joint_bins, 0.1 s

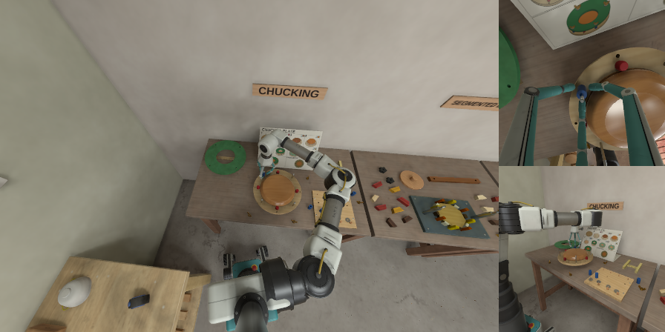R joints 91 44 -88 84 -92 90 13, 589 -197 74, -1 0 -100, -90 -44 0, 33, tips 0 -23 200, 19 11 200, -19 12 199. Torso joints 330. Base. Head -10 58. Camera 91 -20 1006, 52 -9 -85, -17 -98 0

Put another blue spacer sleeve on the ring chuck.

131 128 129 128 130 131 128 47 128 128 128 129 128 128 127 128 128 128 128 128 128 128 128
